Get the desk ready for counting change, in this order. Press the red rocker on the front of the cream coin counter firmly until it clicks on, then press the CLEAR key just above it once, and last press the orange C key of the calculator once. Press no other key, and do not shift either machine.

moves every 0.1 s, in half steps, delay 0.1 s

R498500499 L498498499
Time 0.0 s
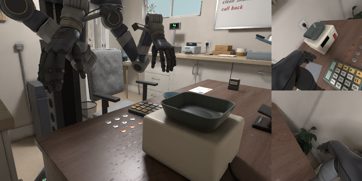C516 R459527362509600502473505404096t515488623i521606624m504606625r487607622l472604602e444523445 L529527432498600496467503594096t515512623i521394624m504394625r487393622l472396602e511532511

Rt507504501i500503499m500501500
Rt537527501i501509496m500509499r500504499
Rt558557487i503525486m500522495r499513495l497504497
Rt549581466i505530479m500538483r497528485l494509493
Rt509586453i504527478m500535479r496530480l490516486
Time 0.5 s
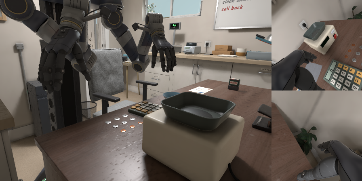C516 R459527362509600502473505404088t554513623i522616620m504617624r487612620l471605602e444523445 L529527432498600496467503594096t515512623i521394624m504394625r487393622l472396602e512532511

Rt485560464r496521484l491516485
Ri501505495l495508492
Rt488510495i501502497m501500500r499502498l498502497
Rt494498506i502494505m501470520r501488510l499498501
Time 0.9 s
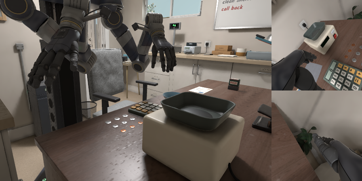C516 R459527362509600502473505404031t563599576i526639602m504652604r483642600l462620590e444523445 L529527432498600496467503594096t515512623i521394624m504394625r487393622l472396602e512532511

Rt491489514i502484512m501415515r503444521l502474513
Rt484482516i503482513m501395472r506404495l511434504
Rt479481514i502481510m501426443r507413453l516424470
Rt483490504i501489504r501456440l511452450
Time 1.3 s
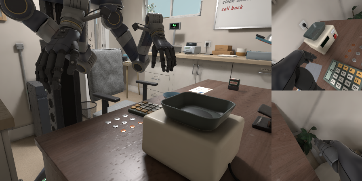C516 R459527362509600502473505404000t550591590i528621617m505565616r489582620l467585606e444523445 L529527432498600496467503594096t515512623i521394624m504394625r487393622l472396602e512532511

Rt490494502i500494501l507486464
Rt497498500i500497500m500500493r501500491l503500488
Rt500497501i500501499m500501495r500500498l501500497
Rt500498500r500500498 Lt507496501i500497499m500499500
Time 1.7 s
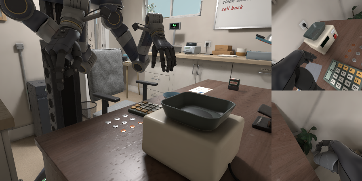C516 R459527362509600502473505404000t533580595i529608622m506539568r490537561l478536558e444523445 L529527432498600496467503594096t515512623i521394624m504394625r487393622l472396602e512532511

Rl500500498 Lt537473501i501491496m500491499r500496499
Rl500500498 Lt557443487i503475486m500478495r498487495l497496497
Rr500501499 Lt549419466i505470479m500462483r496472485l494491493
Rl500501499 Lt509414453i504473478m500465479r496470480l490484486
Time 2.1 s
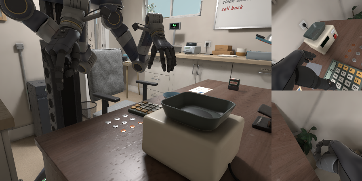C516 R459527362509600502473505404000t533578595i529610621m506540564r490537559l478536556e444523445 L529527432498600496467503594088t553487623i522384620m504383624r487388620l471395602e512532511

Lt486440464l491484485
Rl500501499 Lt480469480m501491491r499490491l494490489
Lt490490493i501495494r499495495l497495494
Lt492496499i501496496l498497496
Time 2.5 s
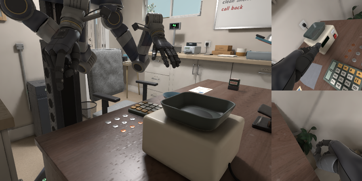C516 R459527362509600502473505404000t533578595i529610621m506540564r490538559l478537555e444523445 L529527432498600496467503594031t563400576i526361602m504348603r483358600l462380589e512532511

R494498498499496497500 L496500494498500499500l499497497
R494496494499488496500 L493502483494500498500i501497496
R491496490498478493500 L492502469492498499500t499499500i500497496l500497496
R490496486497470490500 L493504459488498498500i500499499l500498498
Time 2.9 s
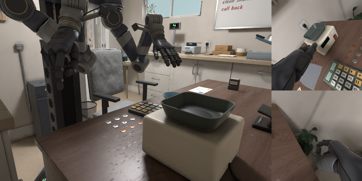C516 R459527362510599503477505403000t533578595i529610621m506540564r490538559l478538554e444523444 L528527431498600494467505594029t556396575i527357598m505347602r482355597l460378586e511533511

R489496483495466490500 L493506453487498500500l500500499
R488496485495466490500 L491506452487498500500
R490498486495466490500 L491504452487498500500i500499499l500499499
R490498486495466490500 L493504453485498499500l499498498
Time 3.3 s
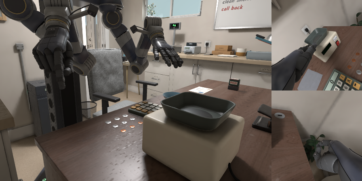C516 R458526358517599503502503400000t533578595i529610621m506540564r490538559l478538554e444525441 L527528421498599486466513593030t556396574i527356597m505347602r482355597l460378587e509535507

R489500488493466489500 L493506453487498500500
R491500488493466489500 L491506452487498500500l500499499
R491502488493468489500e506502470 L491506452487498500500
R491504488494468487500 L493506453489498500500
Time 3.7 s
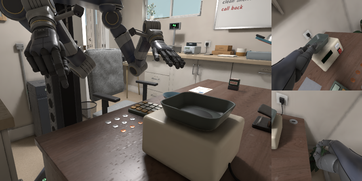C516 R456526356523597504528497404000t533578595i529610621m506540564r490538559l478538554e444527435 L526530410499597476464522591030t556396574i527355595m505347602r482355597l460376584e507537503

R493506491493466489500 L493506453489498500500
R494508494493466489500 L493504453489498502500
R494510494491466488500 L493506453489498502500
R495510496491468488500 L493506453489498502500e505498485
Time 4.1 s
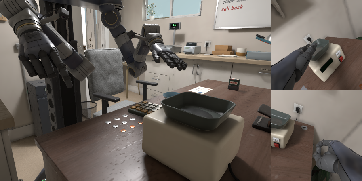C516 R455527353530595506550490414000t533578595i529610621m506540564r490538559l478538554e445528428 L525531399498595469463528588030t556396574i527355595m505347602r482355597l460376584e506538499

R497514497491468488500 L493506453489498502500
R498518499489468488500 L495506454490498503500
R500522500488468487500e489510490 L495506454490498503500
R503524503488468487500 L493506453490498503500
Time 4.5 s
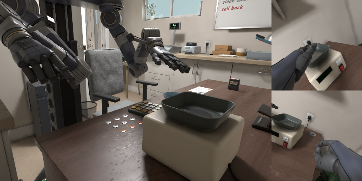C516 R455530353536593507568479430000t533578595i529610621m506540564r490538559l478538554e442531422 L524533388496592462461534586030t556396574i527355595m505347602r482355597l460376584e507537495

R507530509486470486500 L495508454490498503500
R512536513484472486500 L495508454490498503500
R519546517482474485500 L495508454490498503500
R528556523479476482500e484504550 L495508454492500506500
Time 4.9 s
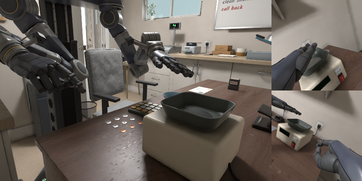C516 R457537354544590506579465450000t533578595i529610621m506540564r490538559l478538554e438534424 L523535377494589456459538583030t556396574i527355595m505347602r482355597l460376584e508537490

R541564529477482481500e498488565 L495508454492500506500
R550570537476490483500e509474575 L495508454492498506500
R557572542476498483500e519460579 L495508454492498506500
R562572541478506484500 L497510454492498506500
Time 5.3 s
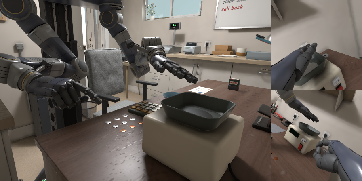C516 R467551359555583498579447469000t533578595i529610621m506540564r490538559l478538554e437532437 L522537366491586451457541580030t556396574i527355595m505347602r482355597l460376584e510535484

R564570540478512486500 L497510454494498506500
R566566541479514486500 L495510454494498506500
R559556536485514488500 L495508460494498504500
R544540524488512492500 L496506471495498502500
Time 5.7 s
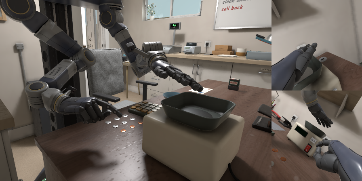C516 R481566368564574481570433473000t533578595i529610621m506540564r490538559l478538554e441522451 L521539356487583446454543578030t556396574i527355595m505347602r482355597l460376584e511534478

R525520513493508495500 L497502484497500503500
R509506505
hold
hold
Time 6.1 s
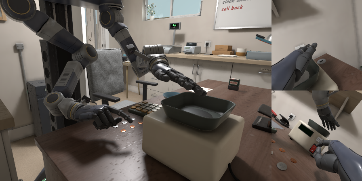C516 R488571371565571473565429472000t533578595i529610621m506540564r490538559l478538554e443518454 L521540351485582444453543577030t556396574i527355595m505347602r482355597l460376584e511533475

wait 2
L496498501
R496496499498500499500
hold
R497498501
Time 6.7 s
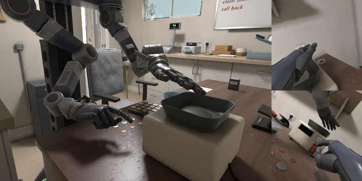C516 R488571371565570473565429473000t533578595i529610621m506540564r490538559l478538554e443518454 L521540351485582444453544576030t556396574i527355595m505347602r482355597l460376584e511533475

hold
hold
R506502496 L500512500
R518508492 L504532501
R526510488 L504544501
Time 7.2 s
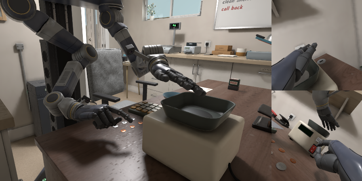C516 R489571370566570473565429473000t533578595i529610621m506540564r490538559l478538554e443518454 L521541351485582444453544577030t556396574i527355595m505347602r482355597l460376584e511533475

R529510485 L502542501
R527510484 L497534503
R526510486 L491528507
R522506487 L490522511
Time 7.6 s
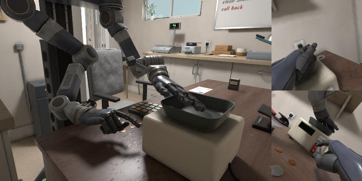C516 R495574367566570473565429473000t533578595i529610621m506540564r490538559l478538554e444519450 L522550351485582444453544576030t556396574i527355595m505347602r482355597l460376584e508535477

R517502487 L490530511
R514500486 L491530507e494508511
R514498486
R513498488
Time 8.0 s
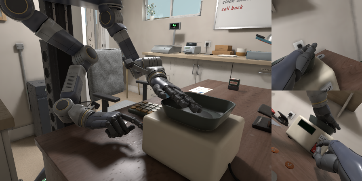C516 R499575364566570473565429473000t533578595i529609621m506540564r490538559l478538554e445520447 L521551353488583445455544577030t556396574i527355595m505347602r482355597l460376584e508535478

R512496489
R510498491i499501500
R509502493i498502500
R501502504i497504499
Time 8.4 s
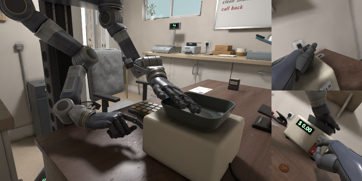C516 R500573362567569472564428474000t533578595i531605622m506540564r490538559l478538554e446521446 L521551353488584447456543578030t556396574i527355595m505347602r482355597l460376584e509535477

R485502518i497505499e502486520
R480498520i498506498
Ri500502499
Ri501500500 L492524504
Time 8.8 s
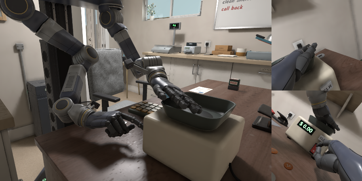C516 R498574365566570472565429473000t533578595i528610621m506540564r490538559l478538554e446520448 L521551353488584447455544578030t556396574i527355595m505347602r482355597l460376584e509535478

hold
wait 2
R499500502
R501502503
hold
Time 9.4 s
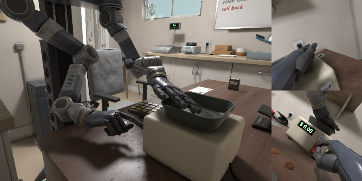C516 R498574365566570472565429473000t533578595i529610621m506540564r490538559l478538554e446519449 L521551353488584447455544578030t556396574i527355595m505347602r482355597l460376584e509535478

hold
R497494501
R495474502
R496456505
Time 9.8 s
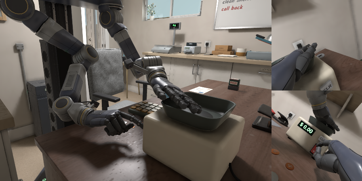C516 R498573365566570472565429473000t533578595i529610621m506540564r490538559l478538554e446519449 L521551353488584447455544578030t556396574i527355595m505347602r482355597l460376584e509535478

R506460496
R516476485
R521490478
R520498480
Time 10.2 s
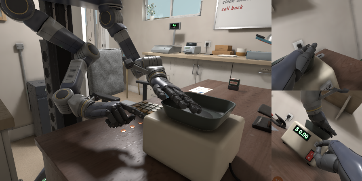C516 R500566364566570473565429473000t533578595i529610621m506540564r490538559l478538554e447517450 L521551353488584447456544578030t556396574i527355595m505347602r482355597l460376584e509535478

R513500488
hold
R499504504 L494520500
R486504514i497505498 L497510497
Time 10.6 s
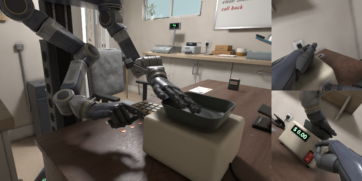C516 R501565362567569473564428474000t533578595i530607622m506540564r490538559l478538554e447518448 L521551353488584447456543578030t556396574i527355595m505347602r482355597l460376584e509535478

R477502524 L501486492
R472500526e495488521 L501462490
R479498516i501500500 L501464492
R491498507i501499501
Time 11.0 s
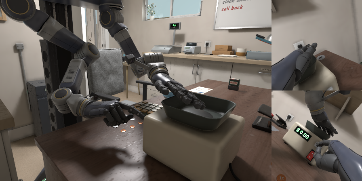C516 R497566366566570472565429473000t533578595i528611621m506540564r490538559l478538554e446517452 L522546351486583445453543577030t556396574i527355595m505347602r482355597l460376584e510534476

L497496501
hold
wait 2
Rt502501500i500502499m500500501
Rt510506497i499507496m500497515r500498506l500500501
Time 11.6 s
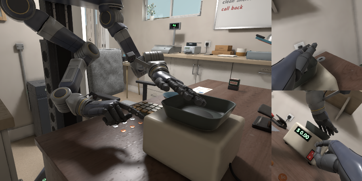C516 R497566367566570473565429473000t533578595i529610622m506540564r490538559l478538554e446516453 L522545351485582444453544577030t556396574i527355595m505347602r482355597l460376584e510534476

Rt518513494i499520488m499520551r499504537l500498516
Rt519518487i498525483m499576557r495547561l493519544
Rt514520481i499523482m499611520r494597539l482565542
Rt505514484i499513488m500586489r494596503l481584512
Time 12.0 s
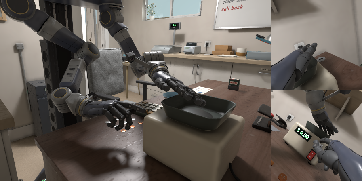C516 R497566367566570473565429473001t554593587i527633607m504585627r488560615l476544589e446516453 L522545351485582444453544577030t556396574i527355595m505347602r482355597l460376584e510534476

Rt500508489r497555481l488559490
Rt499502497i498498502m500507495
Rt501493505i493477519m499483510r500494504l500502498
Rt497478513i490445529m499430514r502455517l502482510
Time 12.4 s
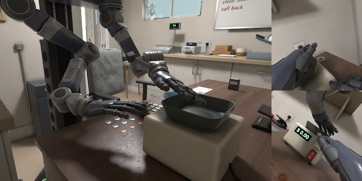C516 R497566367566570473565429473024t556604573i525640601m504646609r483638604l459617591e446516453 L522545351485582444453544577030t556396574i527355595m505347602r482355597l460376584e510534476

Rt487464514i492426522m501403480r505414496l511440507
Rt474456504i498433507m502426457r506417459l516428481
Rt472463495m502468455r505453451l514447459
Rt481476495i501485497l509482464
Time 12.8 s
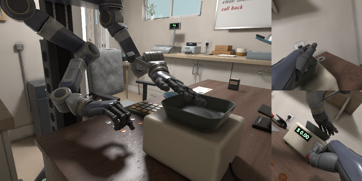C516 R497566367566570473565429473000t537563586i517560628m505546587r489543587l471546587e446516453 L522545351485582444453544577030t556396574i527355595m505347602r482355597l460376584e510534476

Rt491490497i500496499
Rt496497498i500496499r500500494l501500495
R502494507501502504500t498499499i500497499 L496488505499498496500
R505484521502504511500t498498499 L495466513495494490500
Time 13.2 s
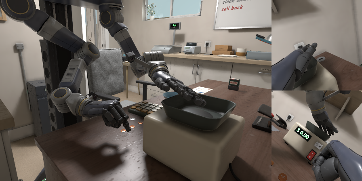C516 R497566367565571472565429473000t524545582i517550625m506543575r490540568l478539560e446516453 L522545351486582444453544576030t556396574i527355595m505347602r482355597l460376584e510534476

R511470540504506518500t499499498 L491442524493490483500
R518456557506508525500t498499499 L493422538489486477500
R526450569506502530500t499500499e510394563 L495414549488488474500
R535452576504494529500e508390549 L501416558488492479500
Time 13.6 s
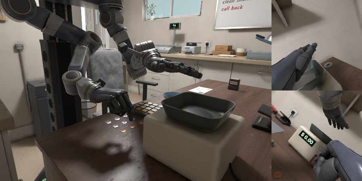C516 R500559377552581473574441467000t521544581i517548625m506543575r490540566l478539560e447504463 L521531357502579438454555569030t556396574i527355595m505347602r482355597l460376584e505537478

R539460575504486525500e505402534 L503432552493496485500
R541468576504478518500e504420518 L502452541496500492500
R536478572506470513500 L501472526
R530486570506466508500 L500488511498500499500
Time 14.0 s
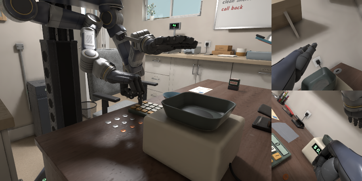C516 R508551394541589481586456476000t521544580i517548625m506543575r490540566l478539560e448483471 L523518368511575435458563565030t556396574i527355595m505347602r482355597l460376584e502540483

R524494564503466503500e502486501
R520500562504466501500 L496498499
R515504559504466499500
R512506557505466498500
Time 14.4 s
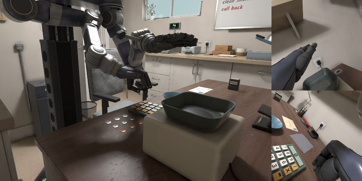C516 R514551408541591494591459498000t521544580i517548625m506543575r490540566l478539560e448478472 L523517368511574434457563565030t556396574i527355595m505347602r482355597l460376584e502540484

R510508556504466495500e501520496
R506510555504466495500e505518493
R503512556506466496500
R501512556506466496500
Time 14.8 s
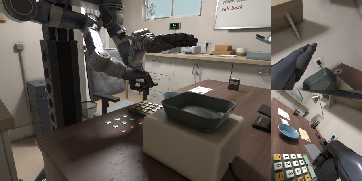C516 R516553421543590508588456520000t521544580i517548625m506543575r490540566l478539560e448482471 L523517368511574434457563565030t556396574i527355595m505347602r482355597l460376584e502540484

R500514553504468495500
R498516554505468493500
R495518556505466493500e504524489
R495518556505466493500
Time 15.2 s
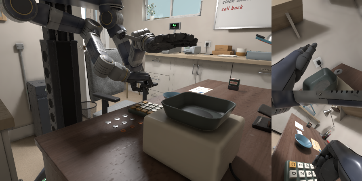C516 R517556434543588521578452539000t521544580i517548625m506543575r490540566l478539560e447489470 L523517368511574434457563565030t556396574i527355595m505347602r482355597l460376584e502540484

R496516547504470495500
R494512536503478497500
R495506521503488497500
R497502509
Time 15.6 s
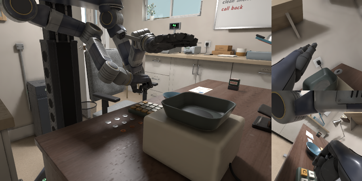C516 R516559444541586532568448552000t521544580i517548625m506543575r490540566l478539560e447493468 L523517368511574434457563565030t556396574i527355595m505347602r482355597l460376584e502540484

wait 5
R498498499
hold
hold
R496518499
R494538498
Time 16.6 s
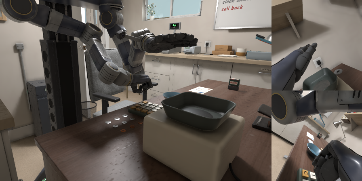C516 R516560444541585532567448552000t521544580i517548625m506543575r490540566l478539560e447494468 L523517368511574434457563565030t556396574i527355595m505347602r482355597l460376584e502540484

R494542498e503522484
R496534499e505516487
R498526499e501514492
R497518501e501512492
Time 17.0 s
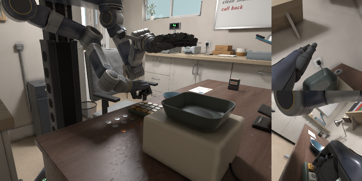C516 R515568444541585533567448552000t521544580i517548625m506543575r490540566l478539560e448498466 L523517368511574434457563565030t556396574i527355595m505347602r482355597l460376584e502540484

R497510501i500498500
hold
R498502499i500499500
hold
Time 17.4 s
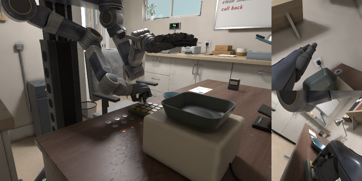C516 R515570444541585533567447552000t521544580i517547624m506543575r490540566l478539560e448500465 L523517368511574434458563565030t556396574i527355595m505347602r482355597l460376584e502540484

R498498499
R496480499
R493458495
R482438485e502472513
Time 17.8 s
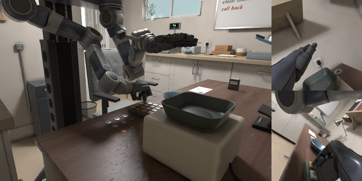C516 R515567443541585532567448552000t521544580i517548624m506543575r490540566l478539560e448499465 L523517368511574434457563565030t556396574i527355595m505347602r482355597l460376584e502540484

R470426472e508468507
R455428459500498500500e508480501
R447436447e512492491
R442448441e519496481
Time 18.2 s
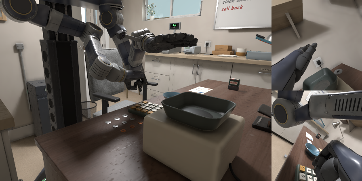C516 R508552436541585532567448553000t521544580i517547624m506543575r490540566l478539560e448493468 L523517368511574434457563565030t556396574i527355595m505347602r482355597l460376584e502540484

R444456444500500500500e521502476
R454468456e517508476
R466480469e514508479
R481490483
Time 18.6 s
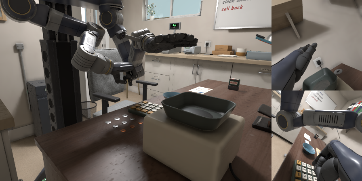C516 R497544426541585532567448553000t521544580i517547624m506543575r490540566l478539560e452493464 L523517368511574434457563565030t556396574i527355595m505347602r482355597l460376584e502540484

hold
hold
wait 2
Ri500501500
Rt500500508i499509503m500500504r500500501
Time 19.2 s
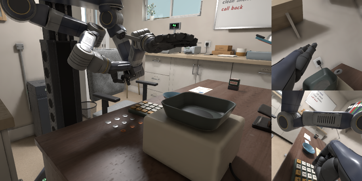C516 R496543424541585532567448553000t521544580i517547624m506543575r490540566l478539560e453494462 L523517368511574434457563565030t556396574i527355595m505347602r482355597l460376584e502540484

Rt498492529i499528505m499505522r500499513l500498505
Rt495467542i500544502m498529543r499507537l500501526
Rt495449533i503544498m499552543r497544552l496525546
Rt496455514i503526497m499551526r498561540l493555539
